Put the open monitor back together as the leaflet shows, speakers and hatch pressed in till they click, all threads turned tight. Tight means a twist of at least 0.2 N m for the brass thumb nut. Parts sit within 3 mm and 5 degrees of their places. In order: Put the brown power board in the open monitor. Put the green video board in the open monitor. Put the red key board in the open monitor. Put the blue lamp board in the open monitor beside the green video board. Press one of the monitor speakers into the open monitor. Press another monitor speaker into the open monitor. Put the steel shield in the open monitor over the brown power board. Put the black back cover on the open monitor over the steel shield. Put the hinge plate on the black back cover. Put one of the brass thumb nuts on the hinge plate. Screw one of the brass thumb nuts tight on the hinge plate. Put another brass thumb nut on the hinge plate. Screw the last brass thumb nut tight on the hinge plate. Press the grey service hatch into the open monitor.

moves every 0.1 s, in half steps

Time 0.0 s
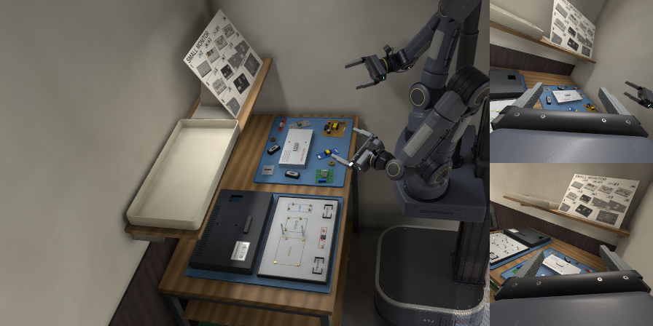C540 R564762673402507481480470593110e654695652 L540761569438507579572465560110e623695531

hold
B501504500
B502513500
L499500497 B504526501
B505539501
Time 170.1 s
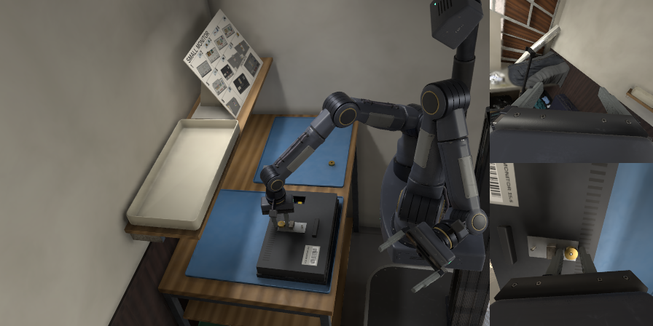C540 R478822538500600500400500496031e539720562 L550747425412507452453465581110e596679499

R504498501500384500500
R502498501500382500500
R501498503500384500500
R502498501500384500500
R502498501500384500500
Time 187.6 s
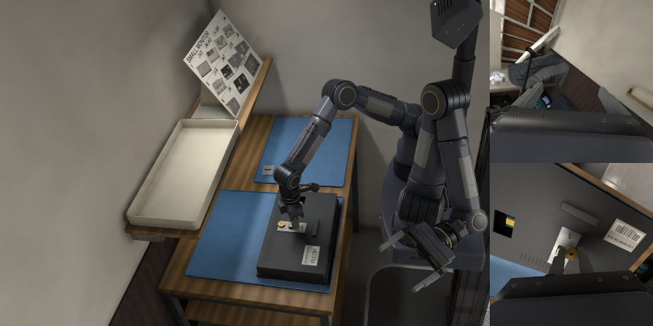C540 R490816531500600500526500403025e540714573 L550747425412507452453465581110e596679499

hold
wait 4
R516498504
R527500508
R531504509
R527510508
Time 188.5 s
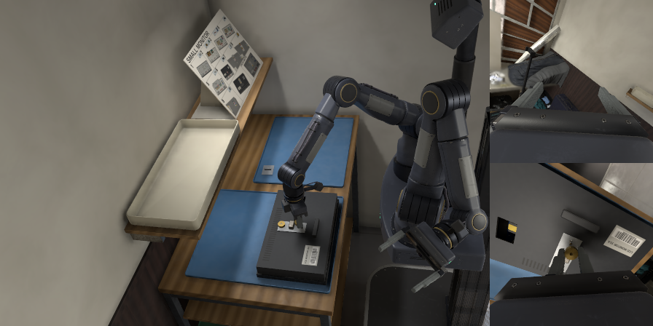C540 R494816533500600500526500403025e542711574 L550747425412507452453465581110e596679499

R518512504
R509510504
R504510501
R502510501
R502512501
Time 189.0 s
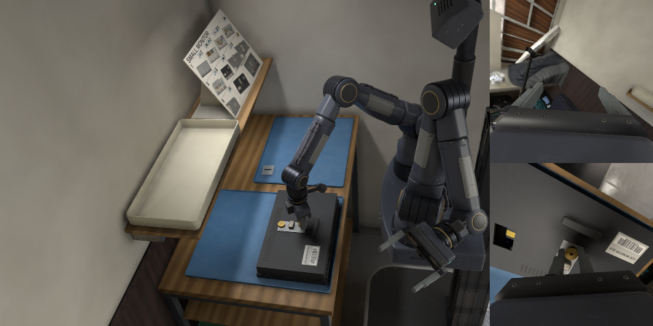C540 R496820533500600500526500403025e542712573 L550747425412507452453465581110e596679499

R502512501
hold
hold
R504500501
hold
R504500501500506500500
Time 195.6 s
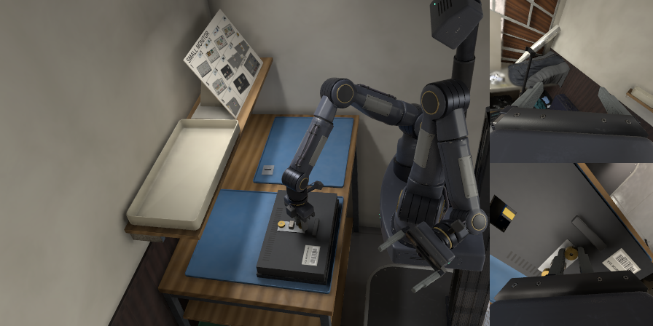C540 R496822533499600500546500411024e540714576 L550747425413507452453465581110e596680500

R506498502501618498500
R506498502501616498500
R506498502500618500500
R506498502500616500500
R506498500500618500500
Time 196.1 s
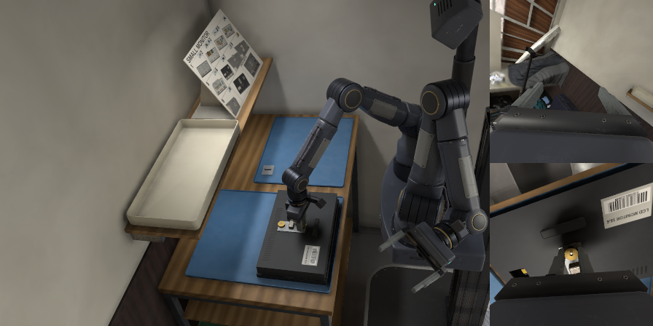C540 R496822533500600500446500416024e544711567 L550747425413507452453465581110e596680500

R504498500500616500500
R504498500500616500500
R504498500500616500500
R504498500498616499500
R504498500500618500500
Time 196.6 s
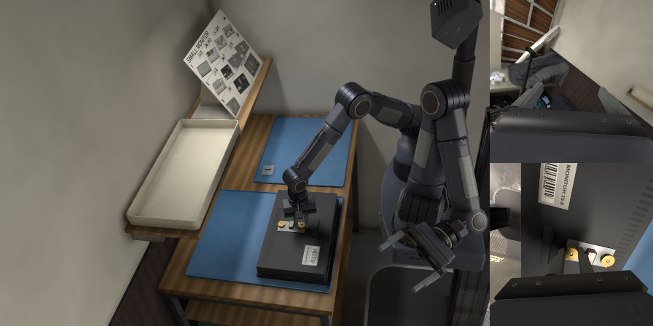C540 R496822533500600500400500504024e549710556 L550747425412507452453465581110e596680500

R504498500500616500500
R504498500500616500500e516504463
R504498500500618500500
R503498499500608500500
R502498501500570500500e516510468
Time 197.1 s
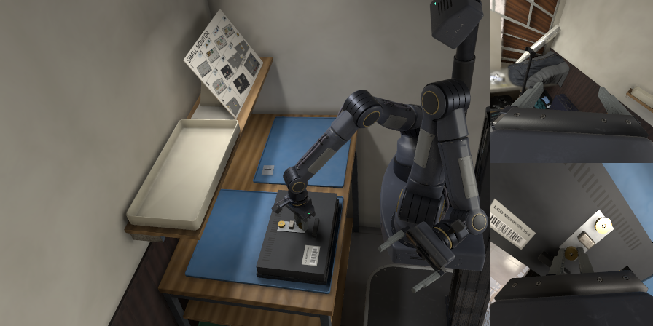C540 R496822533500600500442500581024e553711546 L550747425412507452453465581110e596679499

R502496501500530500500
hold
hold
R502496501500498500510
R502496501500490500507
R502498501500454500500
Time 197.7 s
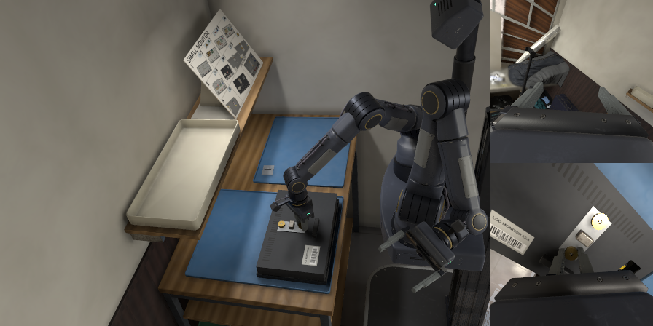C540 R496822533500600501451500587024e554712544 L550747425412507452453465581110e596680500

R502498501500412500500
R502498501500390500500
R502498501498382499500
R503498499498386499500
R503498499500384500500
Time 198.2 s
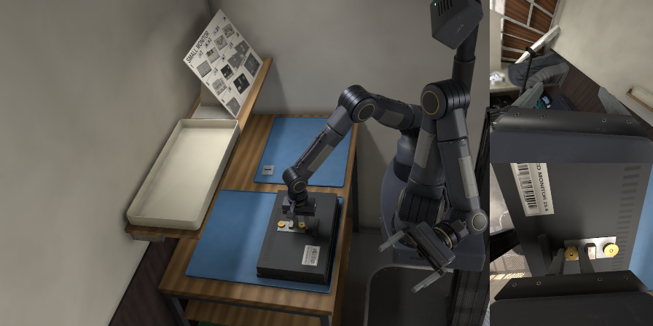C540 R496822533500600500401500516031e550710553 L550747425412507452453465581110e596680500

R504498501500384500500
R503498503500384500500
R503498503500386500500
R502500501500384500500
R502498501498384499500
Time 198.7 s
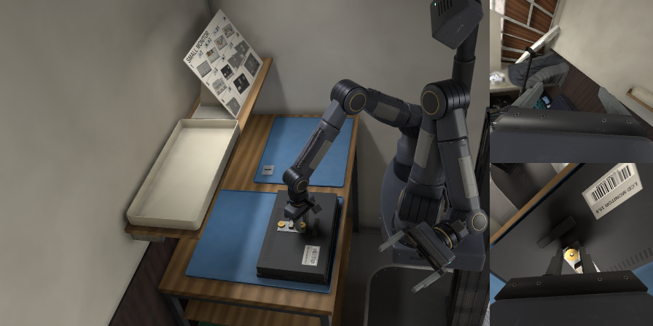C540 R496822533500600501436500423031e546710563 L550747425412507452453465581110e596680500

R502498501498386499500
R501498503500386500500
R504500501502384501500
R502498501500384500500
R502500501500386500500
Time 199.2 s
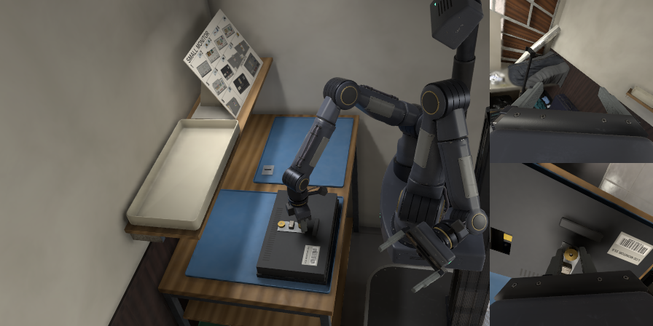C540 R496822533500600500532500405031e541713573 L550747425412507452453465581110e596680500

R501500503500384500500
R504500501500386500500
R502498501500386500500
R502498501500386500500
R502498501500384500500e482524536
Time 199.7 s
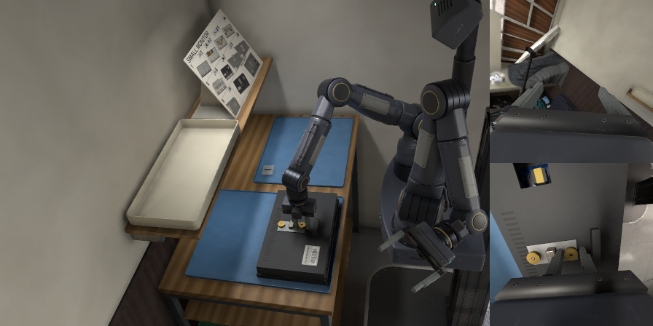C540 R496822533500600500598500479031e537717582 L550747425412507452453465581110e596680500

R504498501500386500500
R502498501500386500500
R502500501500386500500
R502500501500384500500
R502500501500386500500
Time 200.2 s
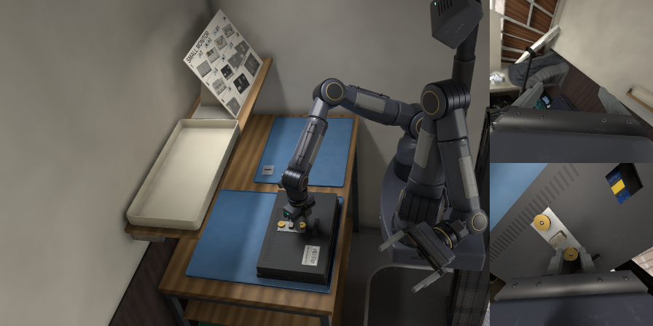C540 R496822533500600500569499573031e533723589 L550747425412507452453465581110e596679499

R502498501500386500500
R502498501500394500484
R504498501499430502500
R502498501499480502500
R502498501500544500500
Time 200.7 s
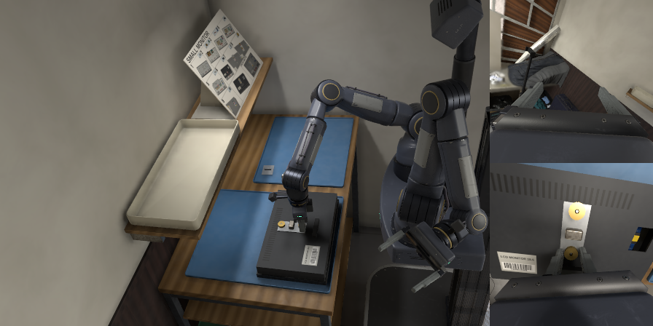C540 R496822533500600500506500600029e532727593 L550747425412507452453465581110e596679499

R502498501500590500500e505488487
R502498501500614500500
R502498501500616500500
R504498501500620500500
R504498501500620500500
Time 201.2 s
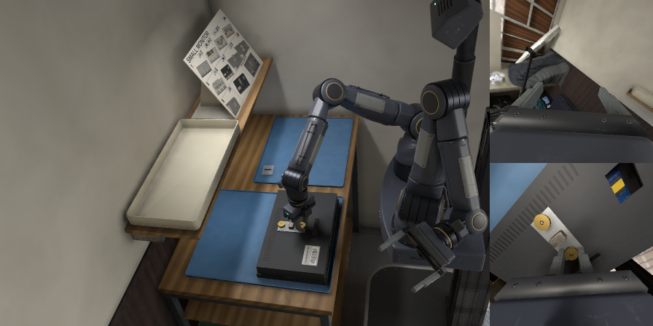C540 R496822533500600500583500556025e534722588 L550747425413507452453465581110e596680500

R504498501500618500500
R504498501500616500500
R504498501500618500500
R504498501500618500500
R504498501500620500500
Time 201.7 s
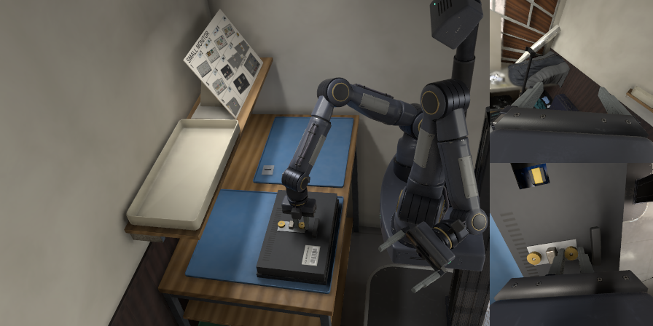C540 R496822533500600500594500467025e538716580 L550747425413507452453465581110e596680500

R504498501500620500500
R506498502500616500500
R506498502500616500500
R506498502501618498500e515488467
R506498502501618498500
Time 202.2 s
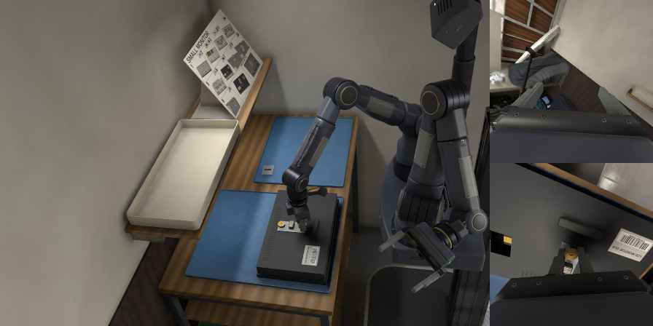C540 R496822533500600500507500400025e542712571 L550747425413507452453465581110e596680500

R506498502501616498500
R506498502500616500500
R504498500500618500500
R504498500500618500500
R504498500500616500500
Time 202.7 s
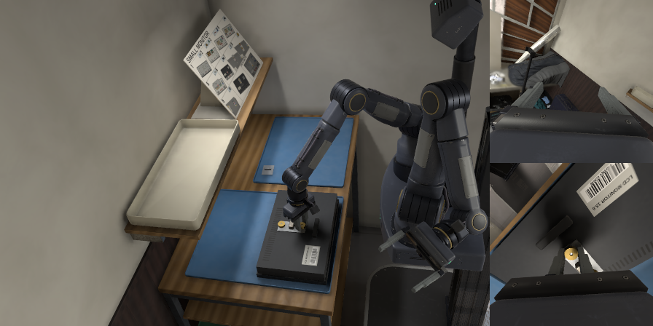C540 R496822533500600500417500444025e547710561 L550747425413507452453465581110e596679499

R504498500500616500500
R504498500500614500500
R504498500500618500500
R504498500500618500500
R504498500500616500500e518506464
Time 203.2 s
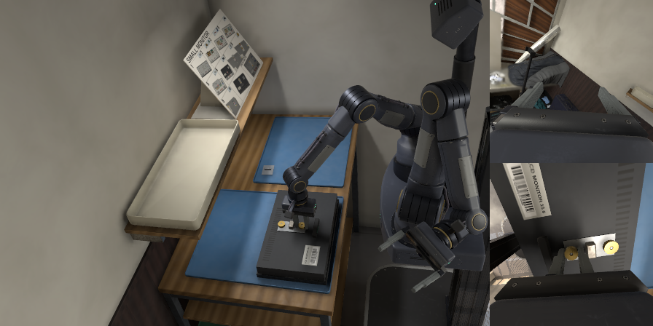C540 R496822533500600500409500542025e552710550 L550747425413507452453465581110e596679500

R504498500500618500500
R504498501500612500500e523516449
R502496501500570500500
hold
R502496501500504500500
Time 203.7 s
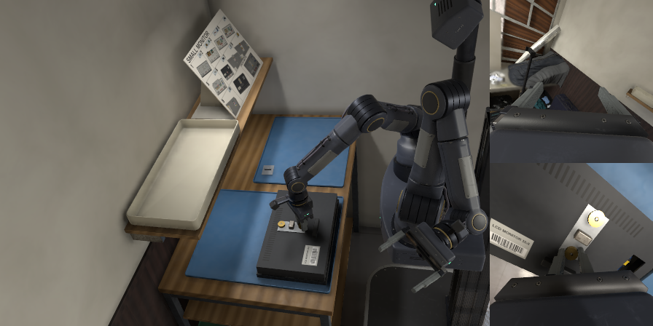C540 R496822533500600500461500592025e556713541 L550747425413507452453465581110e596680500

hold
R502496501500500500510
R502496501500498500507e504502491
R502496501500490500500e507504486
R502496501500452500500e501500498
R504498501500412500500
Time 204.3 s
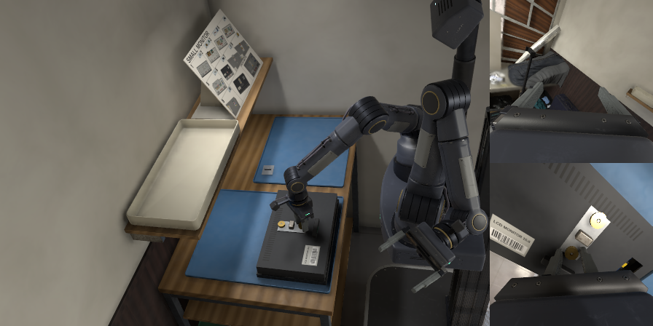C540 R496822533500600500450500587035e556713540 L550747425412507452453465581110e596679499

R501500503500388500500
R503500503500384500500
R501500503500386500500
R502498501500382500500
R502498501500382500500
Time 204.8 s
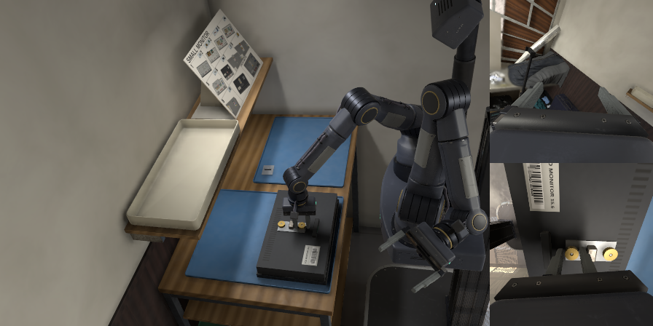C540 R496822533500600501400500503032e552711549 L550747425412507452453465581110e596679499

R502498501500384500500
R503500503500386500500
R501498503500384500500
R502498501500386500500
R502498501501384498500
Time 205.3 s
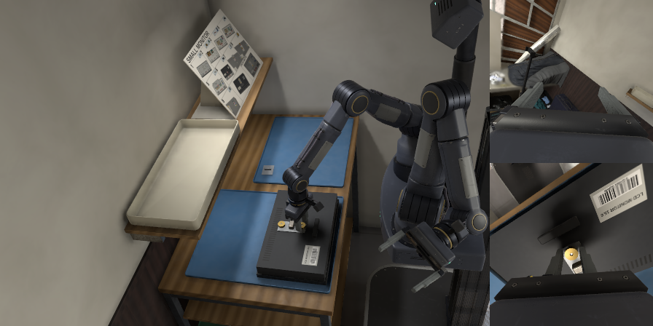C540 R496822533499600500447500415031e547710560 L550747425412507452453465581110e596679499

R504498501501386498500
R502498501500382500500
R502498501498384499500
R502500501500384500500
R501500503500386500500
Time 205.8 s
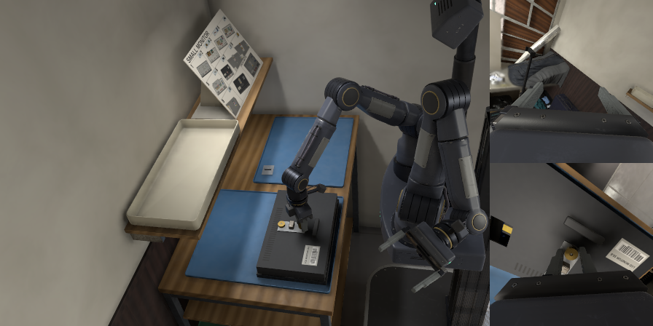C540 R496822533500600500545500410031e542712570 L550747425412507452453465581110e596679499

R504500501500384500500
R504498501500384500500
R504498501500386500500
R502498501500382500500
R502498501500384500500
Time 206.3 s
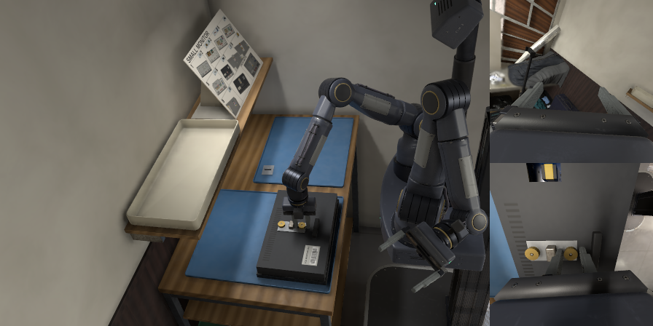C540 R496822533500600500600500492031e538716580 L550747425412507452453465581110e596679499

R502500501500382500500
R502500501500384500500
R502500501500382500500
R502498501500386500500
R502498501500384500500
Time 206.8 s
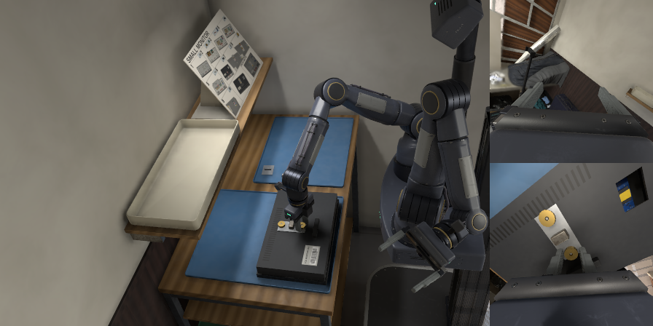C540 R496822533500600500558500582031e534721587 L550747425412507452453465581110e596679499

R502498501500390500484
R502498501500430500500
R502498501500482500500
R504498501500542500500
R504498501499590502500
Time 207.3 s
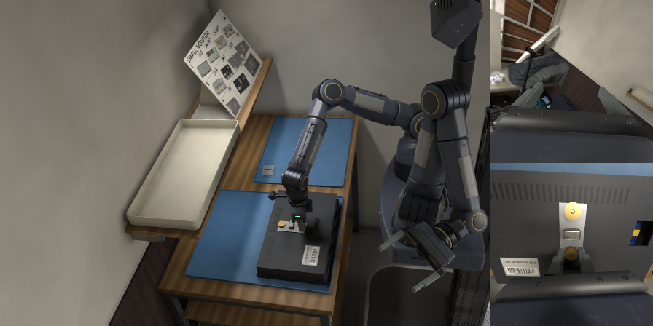C540 R496822533500600500521499598025e533723589 L550747425412507452453465581110e596679499

R502498501499614502500
R502498501500618500500
R502498501500618500500e511482476
R503498503500618500500
R503498503500618500500
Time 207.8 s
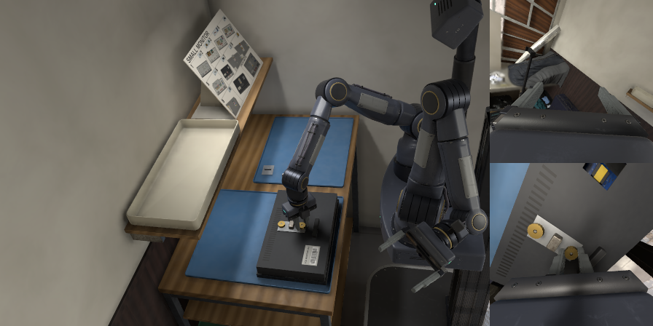C540 R496822533500600500595500533024e536718583 L550747425413507452453465581110e596680500

R503498503500616500500
R503498503500618500500
R503498503500620500500
R504498501502616501500
R506498502502616501500
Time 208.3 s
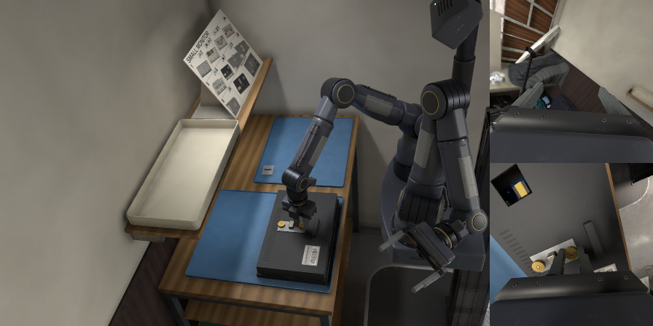C540 R496822533500600500576500435024e540713574 L550747425413507452453465581110e596680500

R506498502500616500500
R506498502500618500500
R506498502501618498500
R506498502501616498500
R506498502500618500500
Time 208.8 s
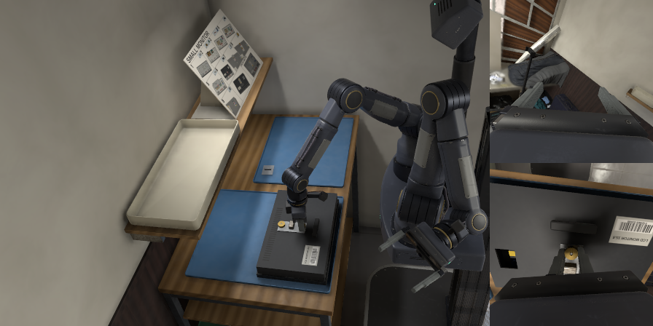C540 R496822533500600500483500402024e545710564 L550747425413507452453465581110e596680500

R506498500500618500500
R504498500500616500500
R504498500500616500500
R504498500500618500500
R504498500500616500500
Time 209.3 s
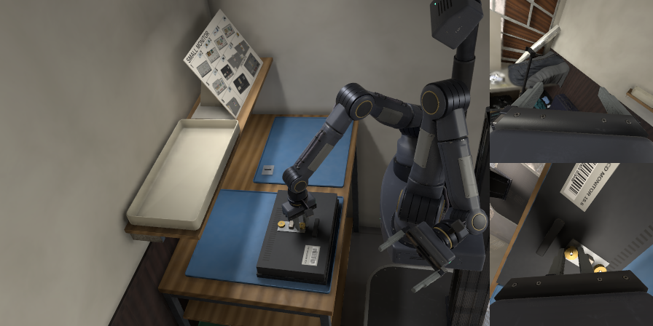C540 R496822533500600500406500466024e550710553 L550747425413507452453465581110e596679500

R504498500500616500500
R504498500500616500500
R504498500500614500500
R504498500500616500500
R503498499500616500500
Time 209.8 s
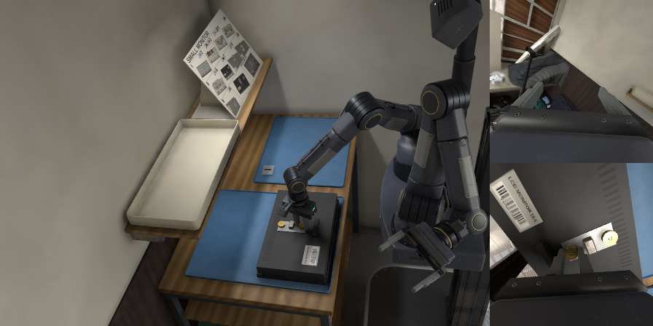C540 R496822533500600500423500564024e555712543 L550747425413507452453465581110e596680500

R502498501500608500500
R502496501500570500500
hold
hold
hold
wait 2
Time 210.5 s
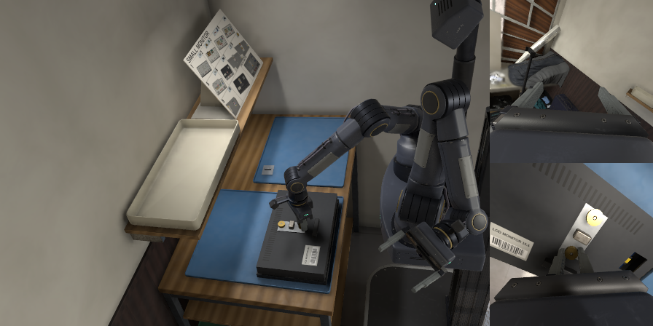C540 R496822533500600500466500594024e557715537 L550747425412507452453465581110e596680500

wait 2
R502494501500500500510
R502494501500492500507
R502494501500454500500
R502494501500412500500
R502494501500388500500
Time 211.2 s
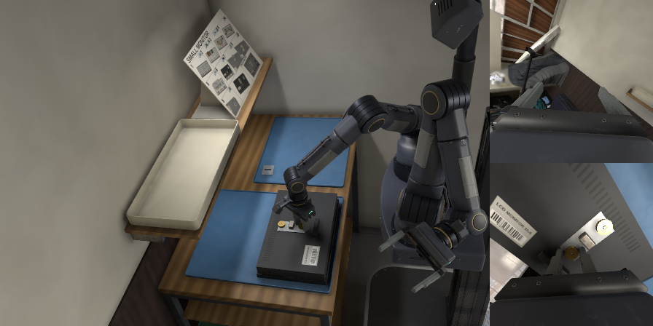C540 R496821533500600501430500572031e556713540 L550747425412507452453465581110e596679500

R502498501500386500500
R503500503500386500500
R501500503498384499500
R504500501500384500500
R502498501500386500500
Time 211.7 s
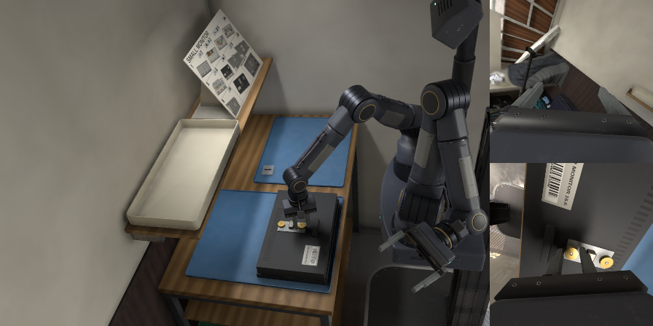C540 R496822533500600500403500477031e551710551 L550747425412507452453465581110e596679499

R504498501500384500500
R501498503500386500500
R502500501500384500500
R502500501500386500500
R502498501500384500500
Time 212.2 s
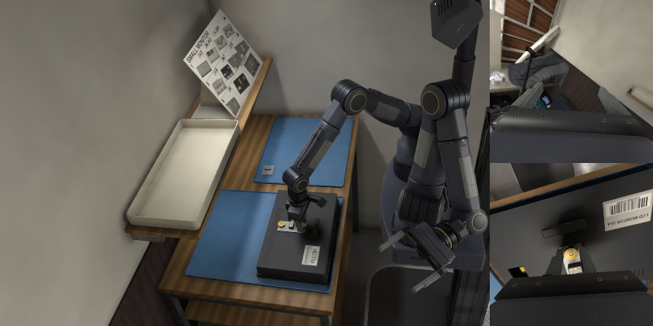C540 R496822533500600500469500405031e546710561 L550747425412507452453465581110e596679499

R503498503500384500500
R504498501500384500500
R502500501501384498500
R502500501501386498500
R502500501500386500500
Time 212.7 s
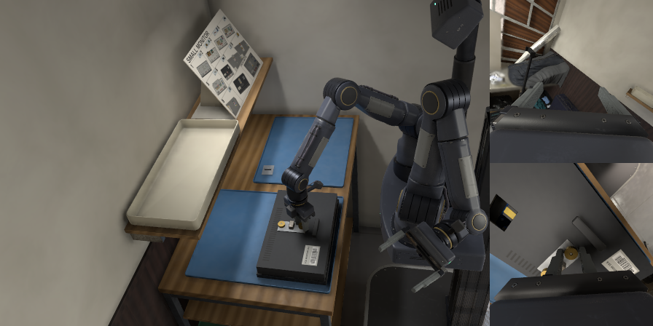C540 R496822533500600500566500425031e541712571 L550747425412507452453465581110e596679500

R502498501499382502500
R504498501500386500500
R504498501500384500500
R502498501500384500500
R502498501500386500500
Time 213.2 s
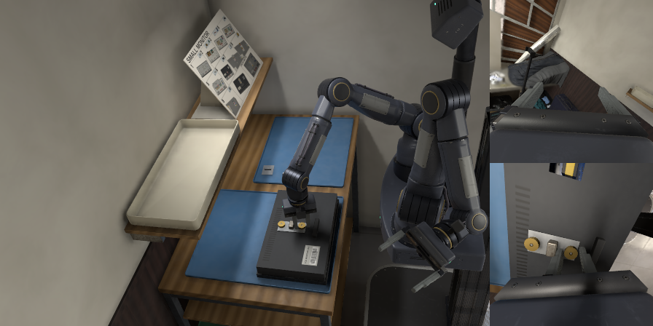C540 R496821533500600500599500517031e538716580 L550747425412507452453465581110e596679500

R502500501500382500500
R502500501500384500500
R502498501500384500500
R502498501500386500500
R502498501500390500484
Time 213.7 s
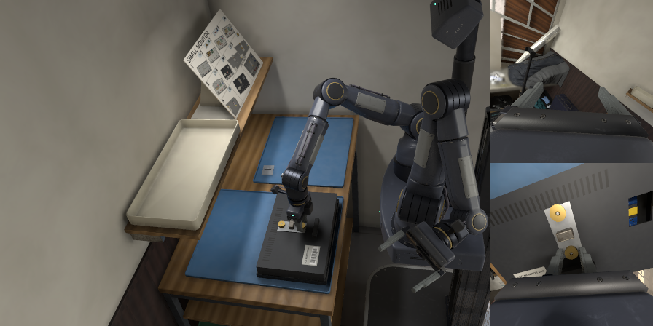C540 R496822533500600501536499593031e534722588 L550747425412507452453465581110e596679500

R502500501500430500500e492518521
R502498501500480500500
R502498501499542502500
R502498501499590502500
R502498501500612500500
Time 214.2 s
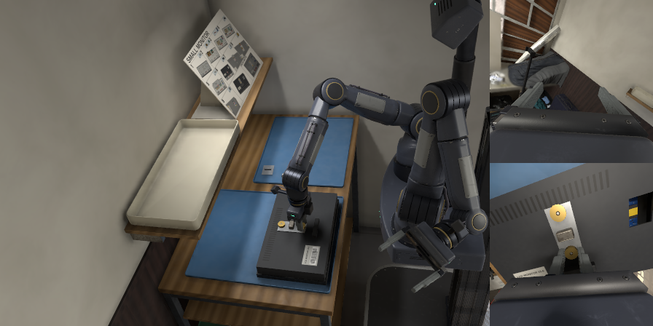C540 R496822533500600500554500584025e534722588 L550747425413507452453465581110e596680500

R502498501500618500500
R502498501500618500500
R504498501500620500500
R504498501500618500500
R504498501500618500500
